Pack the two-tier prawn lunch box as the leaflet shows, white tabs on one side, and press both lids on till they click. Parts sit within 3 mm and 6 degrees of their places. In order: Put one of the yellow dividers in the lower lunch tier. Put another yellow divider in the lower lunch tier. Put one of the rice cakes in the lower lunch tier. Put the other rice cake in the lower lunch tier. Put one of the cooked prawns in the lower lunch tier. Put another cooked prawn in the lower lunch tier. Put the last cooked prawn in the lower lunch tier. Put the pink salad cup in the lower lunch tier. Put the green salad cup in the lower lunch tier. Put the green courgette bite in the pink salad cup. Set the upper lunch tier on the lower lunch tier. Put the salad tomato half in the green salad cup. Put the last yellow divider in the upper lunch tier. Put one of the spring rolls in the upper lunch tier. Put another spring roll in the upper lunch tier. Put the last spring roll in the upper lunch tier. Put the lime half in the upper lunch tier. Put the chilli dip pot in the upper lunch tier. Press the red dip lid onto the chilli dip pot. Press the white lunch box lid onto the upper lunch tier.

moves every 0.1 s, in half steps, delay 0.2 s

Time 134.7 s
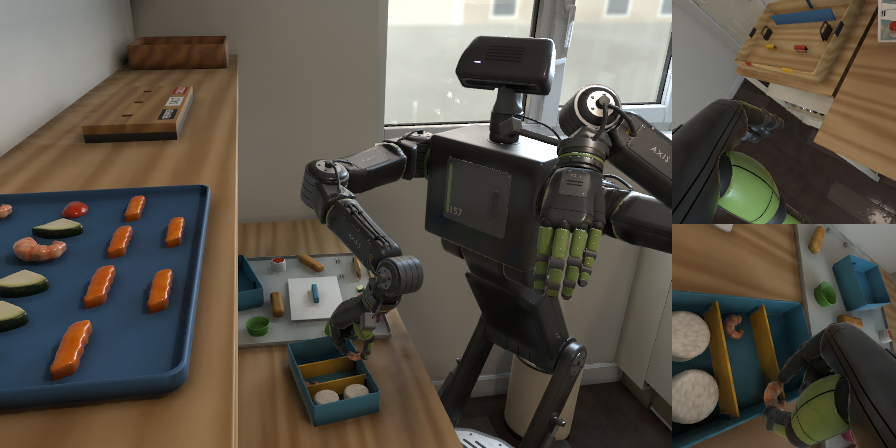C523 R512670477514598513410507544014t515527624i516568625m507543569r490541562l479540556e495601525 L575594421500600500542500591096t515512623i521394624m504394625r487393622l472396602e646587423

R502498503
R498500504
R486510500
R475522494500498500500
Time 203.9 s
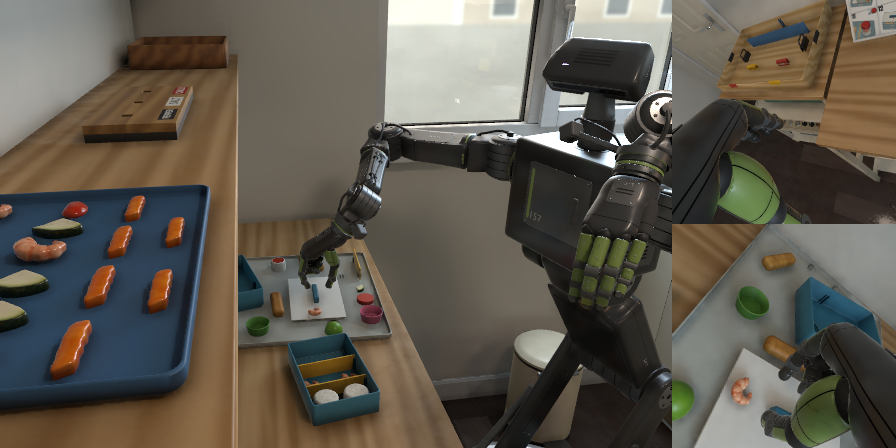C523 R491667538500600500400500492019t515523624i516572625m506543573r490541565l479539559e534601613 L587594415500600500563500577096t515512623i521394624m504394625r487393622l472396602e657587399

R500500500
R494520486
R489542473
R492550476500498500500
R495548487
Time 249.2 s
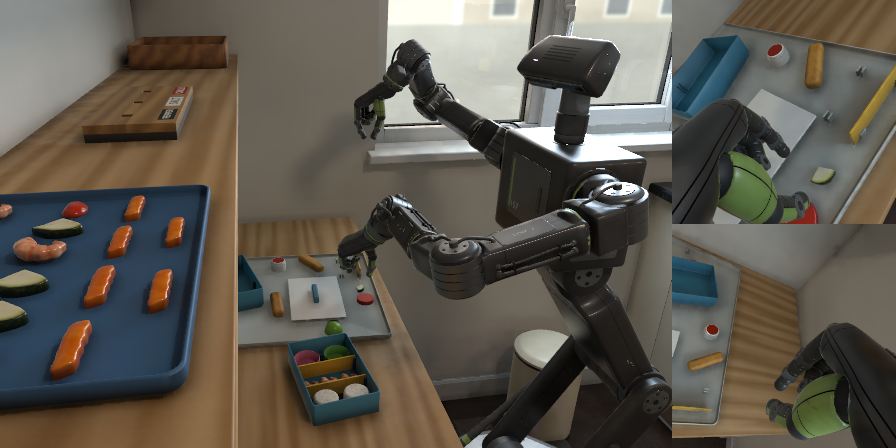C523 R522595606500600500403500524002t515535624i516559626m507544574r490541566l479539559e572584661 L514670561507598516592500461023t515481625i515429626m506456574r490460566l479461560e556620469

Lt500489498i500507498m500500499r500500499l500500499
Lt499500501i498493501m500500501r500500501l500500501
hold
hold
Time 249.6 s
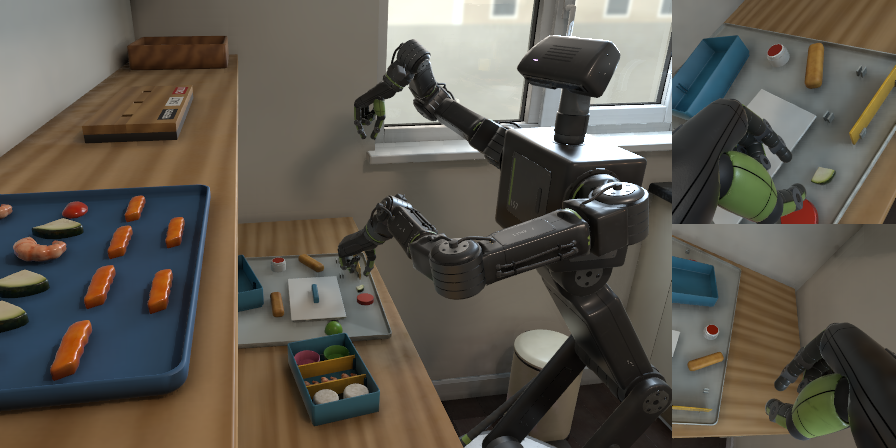C523 R522595606500600500403500524002t515535624i516559626m507544574r490541566l479539559e572584661 L514670561507598516592500461012t515474624i516436625m506456574r490460565l479460559e556620469

Li500498500
hold
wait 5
L503504504496508503500
L506510510491516504500
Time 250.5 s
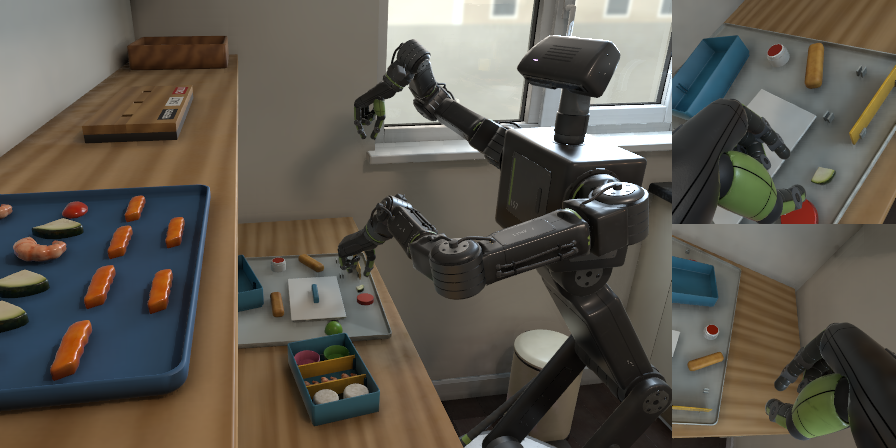C523 R522595606500600500403500524002t515535624i516559626m507544574r490541566l479539559e572584661 L514670561507598516592500461016t515475625i515432625m506456575r490460566l478461560e556620469

L508516515487520507500
L507518517486524508500
L507522515486526508500
L507524513488524509500
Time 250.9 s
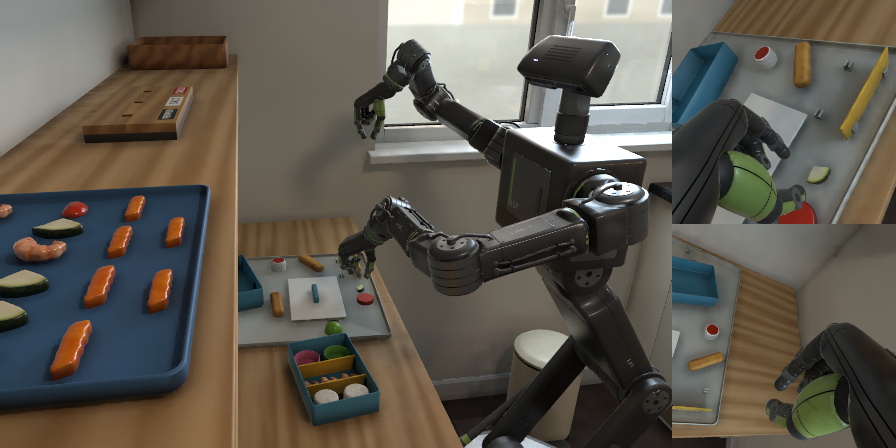C523 R522595606500600500403500524002t515535624i516559626m507544574r490541566l479539559e572584661 L515673564505600508587500450016t515475625i515432625m506456575r490460566l478461560e555619473

L505532507492514507500
L504538502498506504500
L503532499
L503520499e502508505
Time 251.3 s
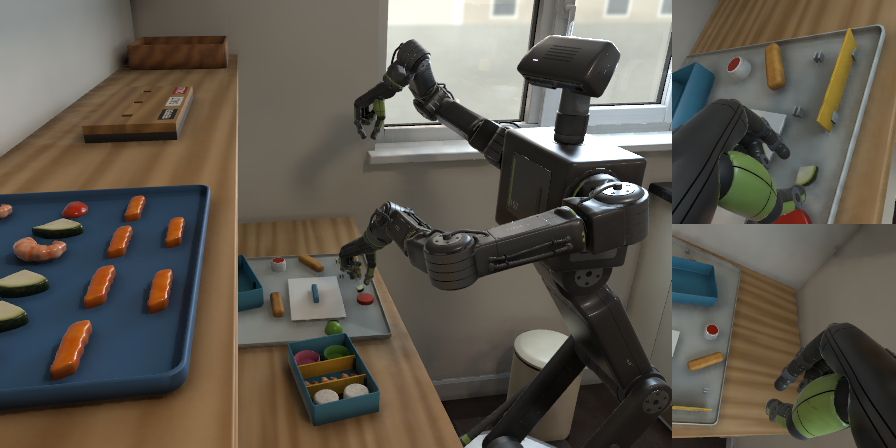C523 R522595606500600500403500524002t515535624i516559626m507544574r490541566l479539559e572584661 L515680566500600500579500438016t515475625i515431625m506456575r490460566l478461560e555622476

L503508499
hold
hold
hold
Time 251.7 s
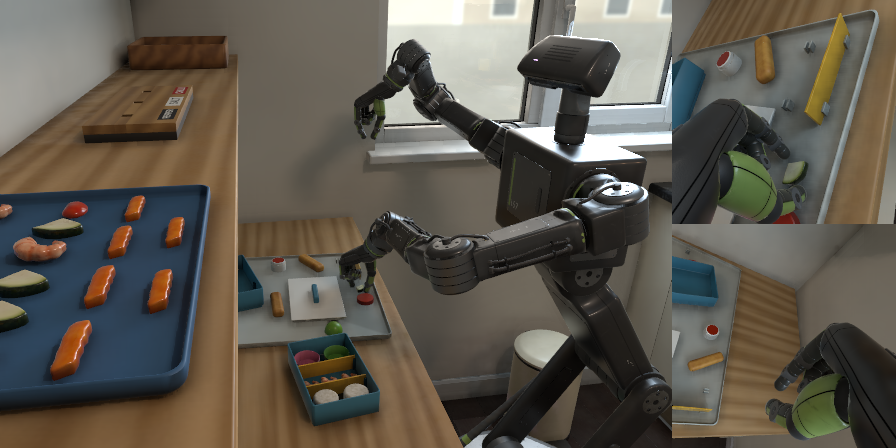C523 R522595606500600500403500524002t515535624i516559626m507544574r490541566l479539559e572584661 L516683566500600500578500438016t514475625i515432625m506456575r490460566l478461560e555622477

L504500497t501500499
L504496497t501493499i500504500
Lt501494500
Lt500496500i500504500
Lt500497500i500504500
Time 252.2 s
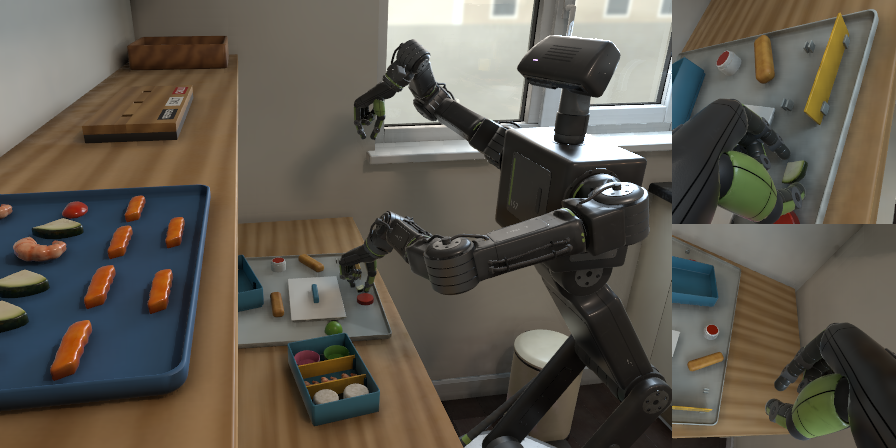C523 R522595606500600500403500524002t515535624i516559626m507544574r490541566l479539559e572584661 L516683566500600500579500438010t515471624i515434625m506456575r490460566l478461560e555622476

Lt500497500i500504500
Li500505500
Lt500499499i500502499m500500499r500500499l500500499
L501498498500502500500m500500498r500500498l501500498
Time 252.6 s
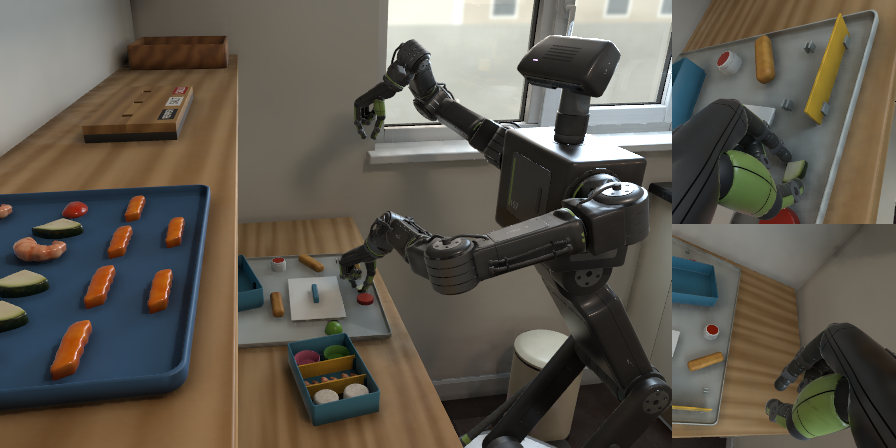C523 R522595606500600500403500524002t515535624i516559626m507544574r490541566l479539559e572584661 L516683566500600500579500438008t515469624i515436626m506456575r490460566l478461560e555622476

L500498500500508500500t500498499m500500497r500500497
L498498499500516500500t500496500i500503500m500500497l500500498
L496498498500526500500
L495498497500530500500
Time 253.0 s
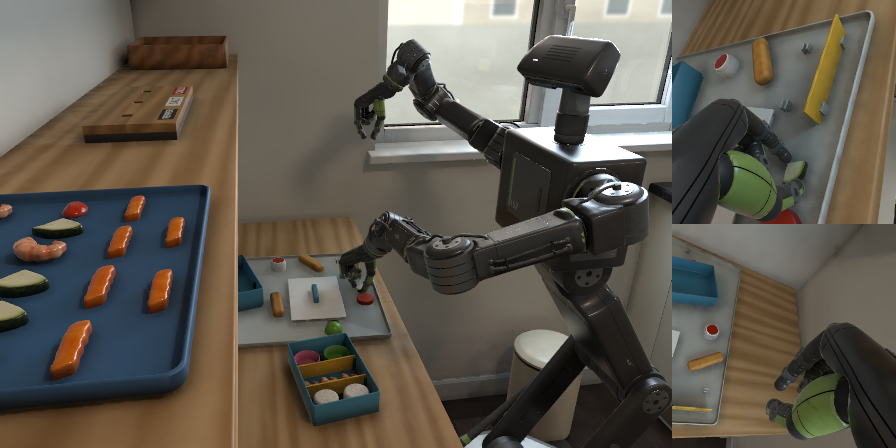C523 R522595606500600500403500524002t515535624i516559626m507544574r490541566l479539559e572584661 L515683566500600500575500433008t515469624i515437625m506456572r490460564l479461558e555622476

L495498497500532500500
L495498497500532500500
L492498498502532501500
L494498499502532501500
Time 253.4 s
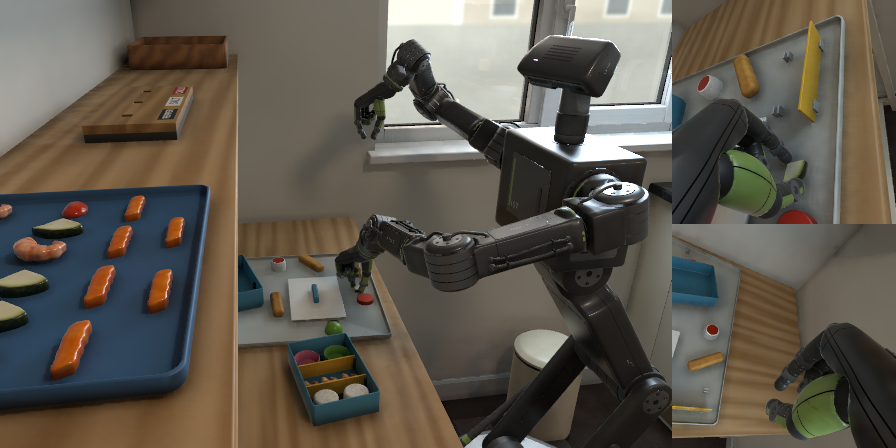C523 R522595606500600500403500524002t515535624i516559626m507544574r490541566l479539559e572584661 L514683566500600500559500419007t515469625i515437626m506456571r490460563l478461557e555620476

L496498498502528501500e498500508
L498498499500522500500t500498499
L501498498500512500500t500499500i500501500
Lt500501500i500499500
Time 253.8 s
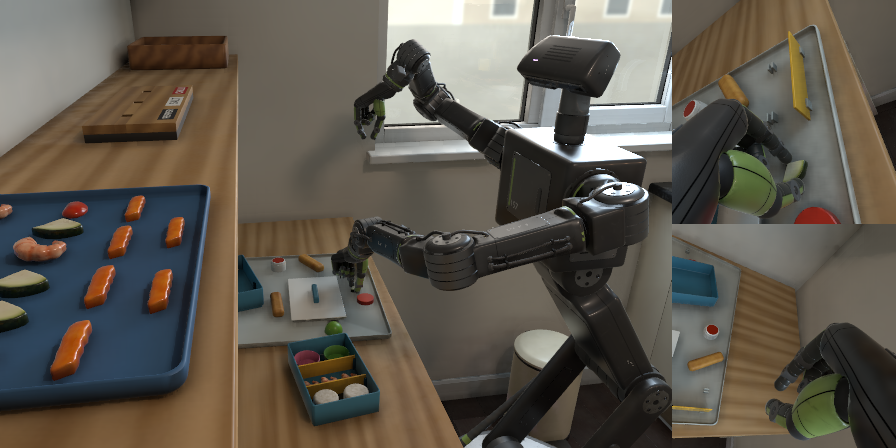C523 R522595606500600500403500524002t515535624i516559626m507544574r490541566l479539559e572584661 L512683566500600500539500408007t515469625i515437626m506456571r490460563l478461557e554620477

Lt500503500i500497500
L501498498t500505500i500495500
Lt500506500i500494500m500500502r500500501l500500501
Lt500504500i500496500r500500502l500500502
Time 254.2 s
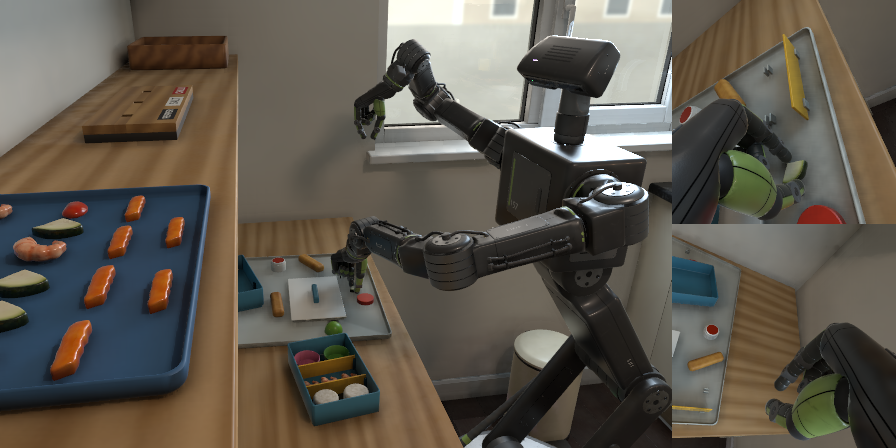C523 R522595606500600500403500524002t515535624i516559626m507544574r490541566l479539559e572584661 L512683566500600500537500407010t515471625i515435626m506456571r490460563l478461557e555620477

Li500499500m500500502
Lm500500502r500500502l501500501
Ll501500501
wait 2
L504472497t500499500
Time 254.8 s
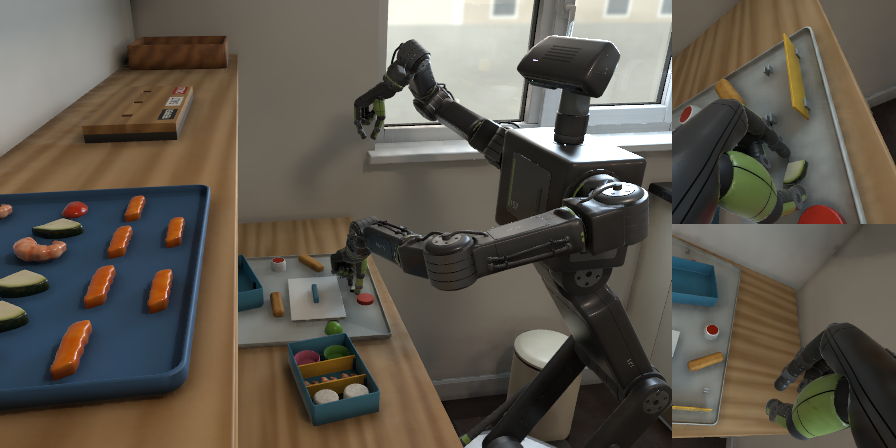C523 R522595606500600500403500524002t515535624i516559626m507544574r490541566l479539559e572584661 L512683566500600500537500407017t515476625i515431626m506456574r490460566l479461559e555620477

L504446497500498500500
L502444496501490498500
L504460493502478496500
L503474490503470495500
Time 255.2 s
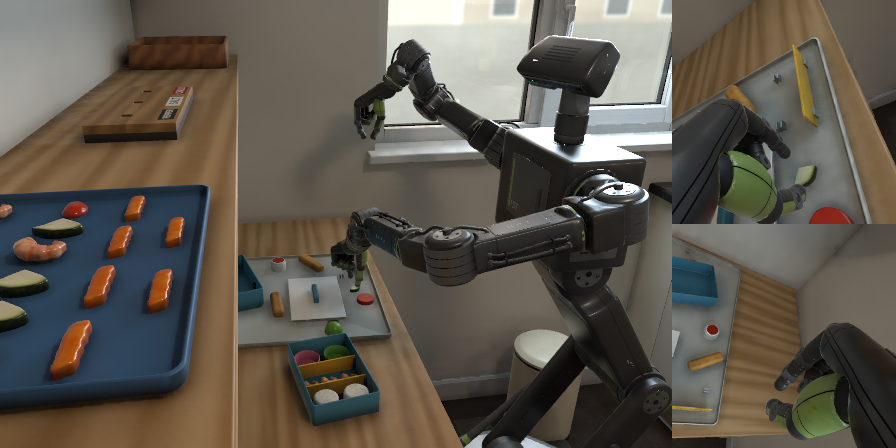C523 R522595606500600500403500524002t515535624i516559626m507544574r490541566l479539559e572584661 L512675566500600500540500409016t515475625i515431626m506456574r490460566l479461560e554616475

L503488490503468495500e498484495
L504494493503468495500e499484493
L504494493503468495500
L503494490503466495500
